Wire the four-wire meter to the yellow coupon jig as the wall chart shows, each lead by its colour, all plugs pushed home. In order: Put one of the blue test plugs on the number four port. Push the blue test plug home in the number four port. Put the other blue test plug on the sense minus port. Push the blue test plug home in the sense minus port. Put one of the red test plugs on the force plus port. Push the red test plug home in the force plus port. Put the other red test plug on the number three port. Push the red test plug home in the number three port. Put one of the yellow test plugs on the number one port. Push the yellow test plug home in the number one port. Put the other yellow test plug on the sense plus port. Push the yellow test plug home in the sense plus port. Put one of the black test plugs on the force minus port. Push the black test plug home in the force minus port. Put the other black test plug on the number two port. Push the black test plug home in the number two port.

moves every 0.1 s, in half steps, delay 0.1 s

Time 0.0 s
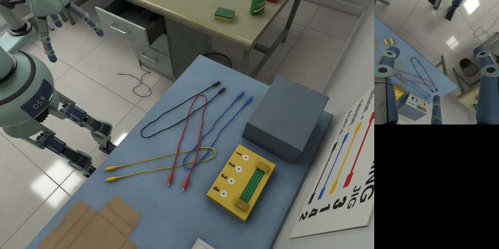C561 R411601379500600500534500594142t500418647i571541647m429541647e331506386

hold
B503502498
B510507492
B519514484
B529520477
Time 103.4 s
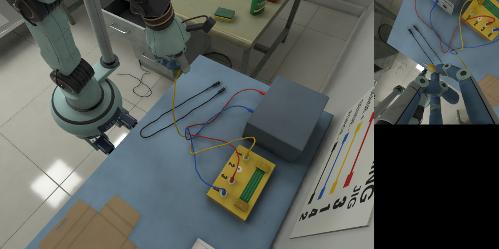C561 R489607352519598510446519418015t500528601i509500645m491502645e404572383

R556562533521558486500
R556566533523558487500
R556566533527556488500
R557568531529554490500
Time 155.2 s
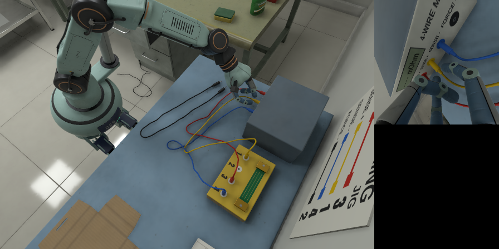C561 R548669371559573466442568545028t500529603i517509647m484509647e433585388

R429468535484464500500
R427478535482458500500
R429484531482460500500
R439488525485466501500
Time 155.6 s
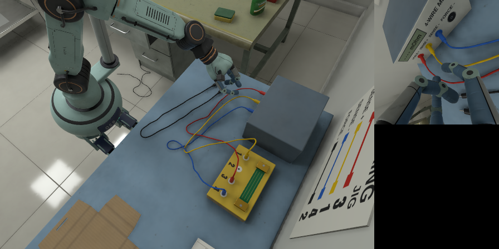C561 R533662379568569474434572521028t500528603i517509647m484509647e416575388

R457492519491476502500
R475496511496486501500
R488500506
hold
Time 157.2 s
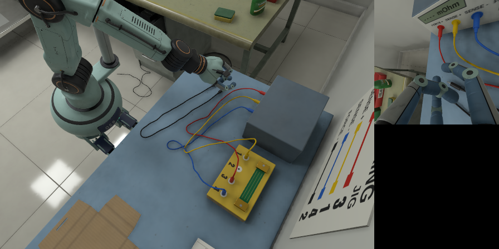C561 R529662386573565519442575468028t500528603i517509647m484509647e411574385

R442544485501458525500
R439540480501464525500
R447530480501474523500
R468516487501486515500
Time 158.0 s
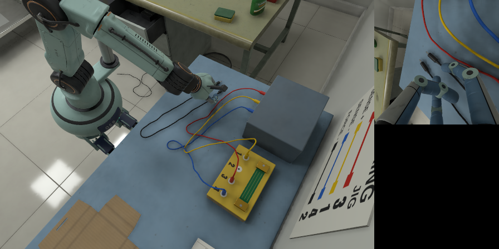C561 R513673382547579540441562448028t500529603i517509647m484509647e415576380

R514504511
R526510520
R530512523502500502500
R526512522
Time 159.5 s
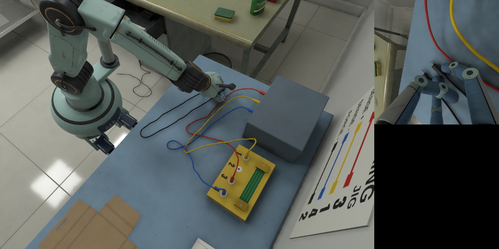C561 R520679388546579541440561448028t500529603i516510647m484509647e422580380

Ri502502501
Ri502501501m500499500
Ri502500501
Ri502499501
Ri502498500
R500502500498500498500
Ri500499499
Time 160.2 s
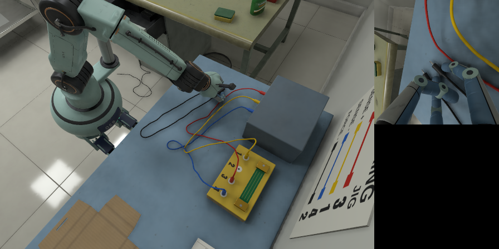C561 R520679388546579541440561448029t500529603i518509647m483509647e422580380

Ri499501500
R502500500
Ri499501500
Ri498500500m509496501
Ri491496501
Rm509495500
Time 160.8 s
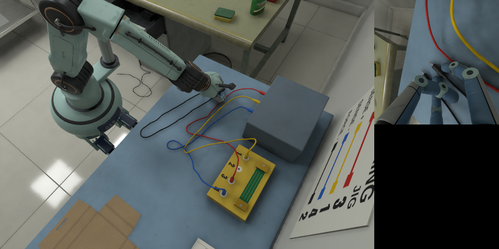C561 R520679388547579540441562448027t500529603i517509647m484509647e422580380

Ri491496500m505497499
Ri490495499m507497497
Ri488495497m511497495
Ri489496497m515497493
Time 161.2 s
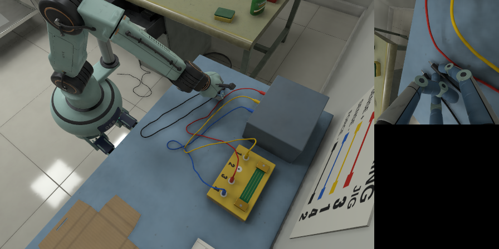C561 R520679388547579540441562448019t500528603i511505649m489504648e422580380

Rm517497491
Rt500500499m519499490
Rt500500498m519501490
hold
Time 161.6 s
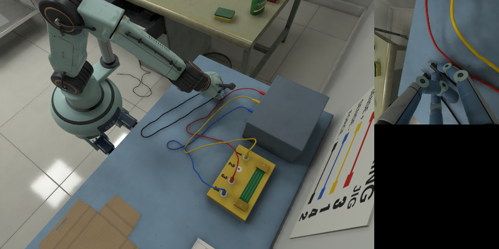C561 R520679388547579540441562448016t500528602i512503651m492503647e422580380

hold
hold
hold
Rt500500502i496507498m499498501
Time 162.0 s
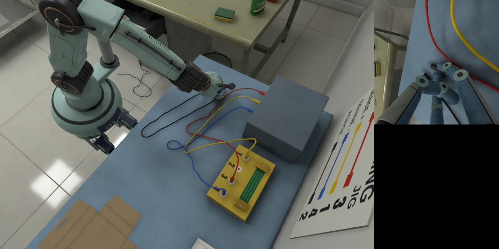C561 R520679388547579540441562448017t500528601i513502651m494505646e422580380

Rm498497501
Rm497497501
Rt500500499m499497500
Rt500500498i497504499m502500499
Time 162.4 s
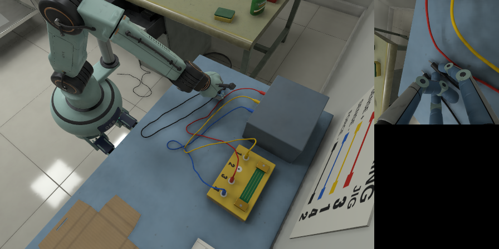C561 R520679388547579540441562448018t500528603i512506650m491502648e422580380

Ri497505498m505502498
hold
hold
Rt500500501i497504499m503503500
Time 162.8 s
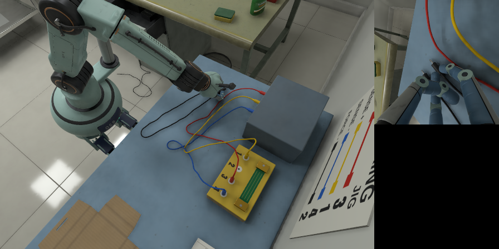C561 R520679388547579540441562448018t500528601i512508648m492502647e422580380

Rt500500502m504504500
Ri496505498m505505500
Rm506506499
Ri500499500m496508499
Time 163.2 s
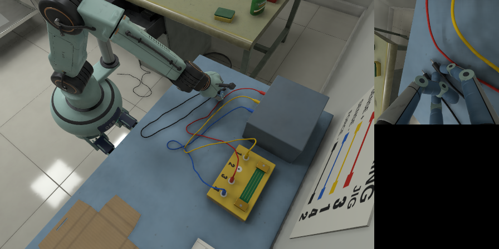C561 R520679388547579540441562448019t500528602i512509648m492503647e422580380

Rt500500499i500498501m494509500
Rt500500498i500497501m493507499
R500502500i499497501m491505499
Ri498499501m490501500
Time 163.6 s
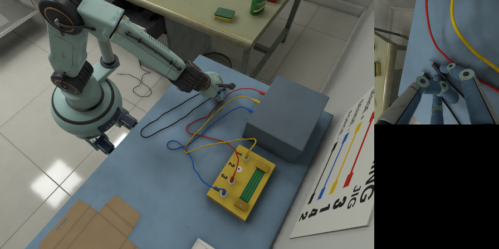C561 R520679388547579540441562448023t500528601i513508648m487510647e422580380

Ri498501501m495498502
Rt500500501i499504500m502495502
Rt500500502i500506499m507493501
Ri502509499m508494501
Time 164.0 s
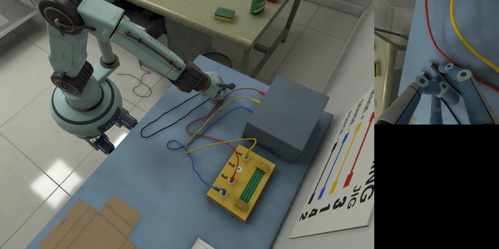C561 R520679388547579540441562448025t500528601i511506649m481509647e422580380

Ri504510499m505498500
Ri504509499m501502499
Ri505507501m499503499
Ri505503503
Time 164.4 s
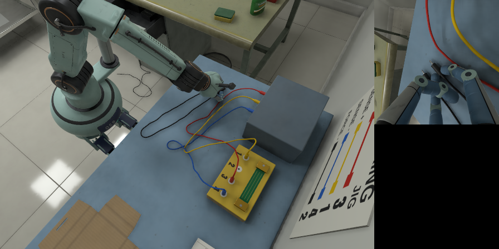C561 R520679388547579540441562448023t500529602i512512646m487505648e422580380

Ri501497503
Ri497492501
Ri495489500
R502502502500504502500i496492501
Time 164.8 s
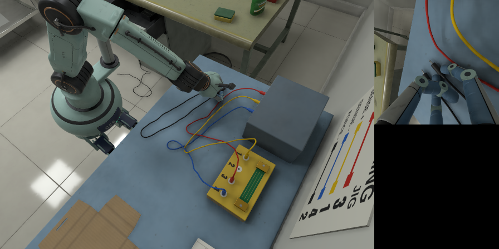C561 R520679388547579540441562448023t500528603i513509647m486507647e422580380

R501500504497514503500i500501501
R501500504497518505500i503508501
R502498502497512503500i504513499
Ri503514499
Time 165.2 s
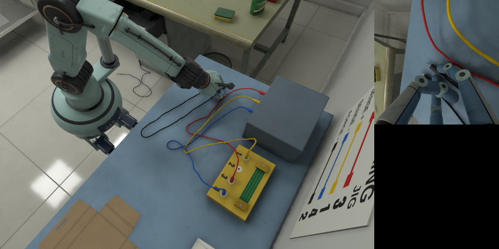C561 R520679389548581535435559452021t500528603i511505648m486507647e421579381

Rt500500499i503514499
Rt500500498i505511500
Ri505506503
Ri503499504
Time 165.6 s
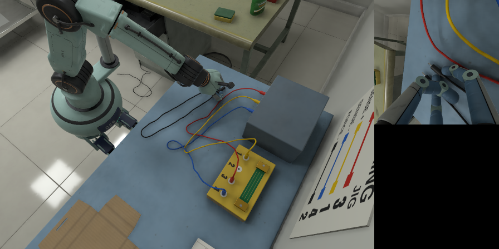C561 R521679389548581534434559453025t500528602i512514645m486507647e421579381

R498500500t500500501i498491502
R500500500i497486500
Rt500500502i497486500
Rt500500501i501499500m500501500
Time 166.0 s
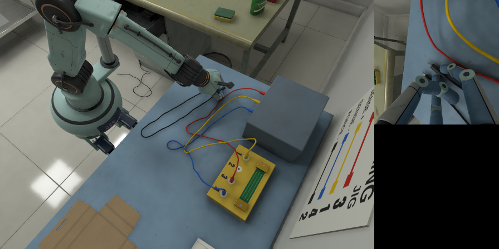C561 R520678389548581534434559453022t500529601i512506647m486507647e420579381

Ri503506500
Ri499505499m503500499
Ri495500499m507496499
Rt500500499
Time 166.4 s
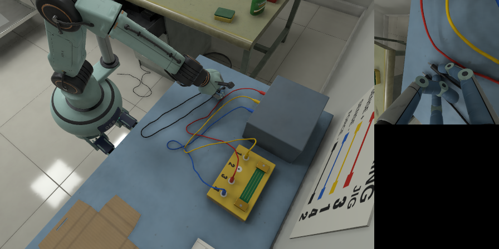C561 R521678389548581534434559453022t500528603i512506647m486508647e421579381

Rt500499498m506497500
Ri494499499m508496498
Ri492499498m511496497
Ri490499497m512496496
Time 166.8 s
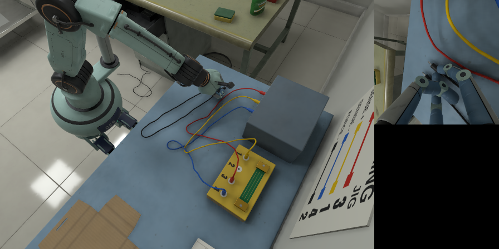C561 R520678389548581534434559453016t500528601i509504647m491504648e420579381

Rt500501501i488500496m514497495
Rt500501502i486500494m514498493
Ri485501492m513501493
hold
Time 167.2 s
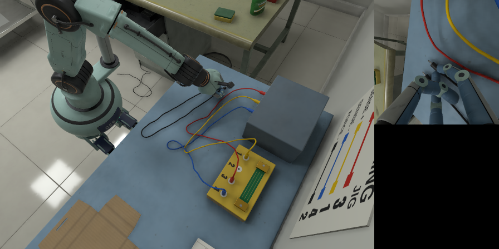C561 R520678389548581534434559453015t500528602i509503649m492503649e420579381

hold
hold
Rt500499498i490496493m509496494
Ri489495492m510496493
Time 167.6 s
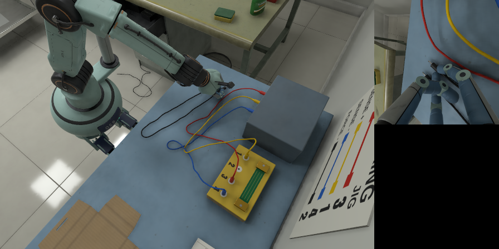C561 R521678389548581534434559453016t500529603i509504648m491504648e420579381

hold
Ri489498494m510499495
Rt500501501m509499495
hold
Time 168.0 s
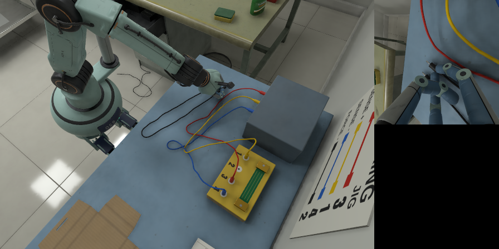C561 R521678389548581534434559453015t500528601i509501646m491501646e421579381

Rt500501501i490498494
hold
hold
hold
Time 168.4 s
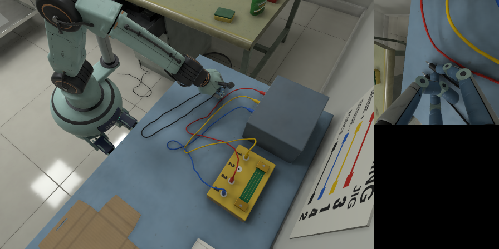C561 R521678389548581534434559453016t500529602i509501645m490501646e421579381

hold
R500484500501502496500
R498466500502504492500
R493450494505516485500
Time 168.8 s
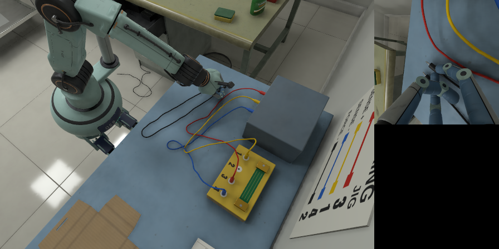C561 R521677389549580534435560454016t500529602i509501645m490501646e420578382

R489444485509530479500
R478452469509540479500
R471464455508544483500
R472478453507540489500
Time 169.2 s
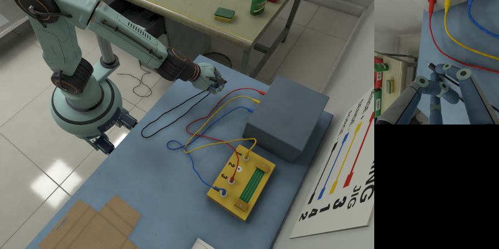C561 R518666385566571526436570470016t500529602i509501645m490501646e407573384

R473486455504536493500
R480492469501526496500
R487496483500514498500
R495500493500506500500
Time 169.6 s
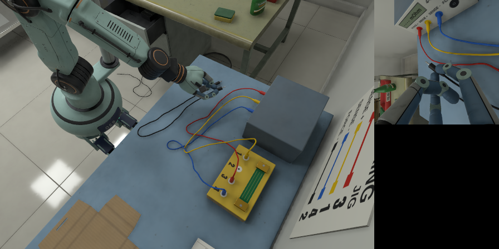C561 R513662376575566510435575489016t500529602i509501645m490501646e398570386

hold
hold
hold
R504498499498504500500
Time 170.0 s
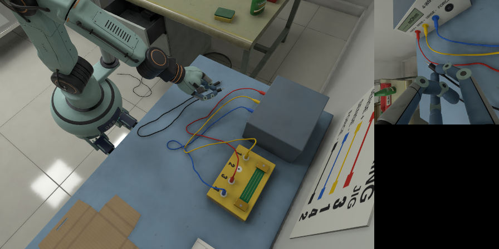C561 R512662375575566508435576491016t500529602i509501645m490501646e397570386

R514496493496512499500
R521498488492522500500
R521500486487530503500
R513502489486534507500
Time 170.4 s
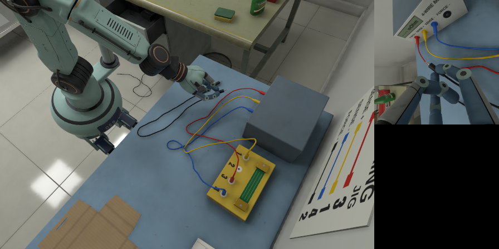C561 R515661373575566499434575495016t500529602i509501645m490501646e399570386

R501504494490534510500
R490506500492528510500
R490506500494516509500
hold
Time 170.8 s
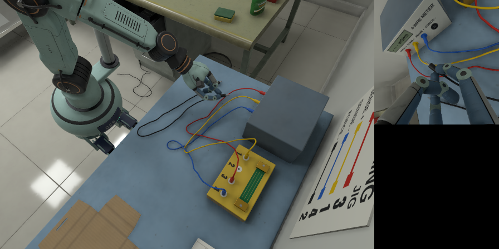C561 R516662371568569476430571505016t500529602i509501645m490501646e401570386

R500500500500502502500
hold
hold
R505504495502506502500
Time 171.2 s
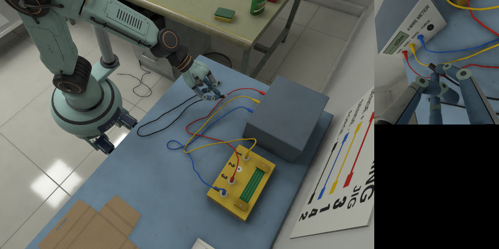C561 R515663371566571473428569506016t500529602i509501645m490501646e402571386

R513510487503514505500
R526516475504524509500
R534520467507534514500
R539520464513538517500
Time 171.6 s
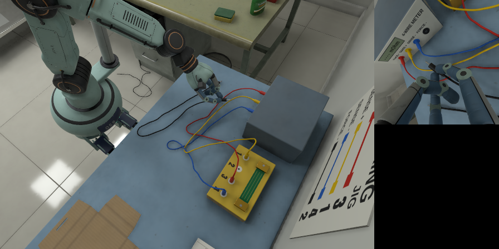C561 R518665367560574468427566516016t500529602i509501645m490501646e407572386

R541520462516540518500
R540516466517536514500
R540512470516528512500
R532508476509516504500
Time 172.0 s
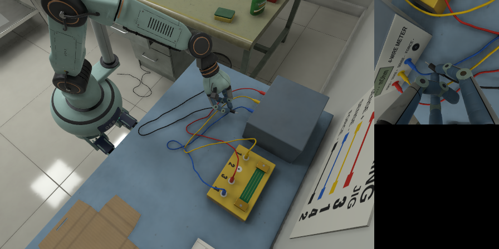C561 R526669359540584463428553544016t500529602i509500645m490501646e423579385

R524506485
R512502492498502498500
hold
hold
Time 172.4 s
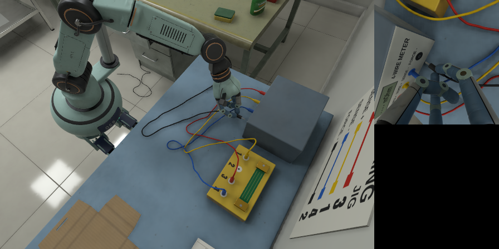C561 R531671355536586464430550551016t500529602i509500645m490501646e429583384

R500498500
hold
hold
R508496492500504500500
R516492483500508500500
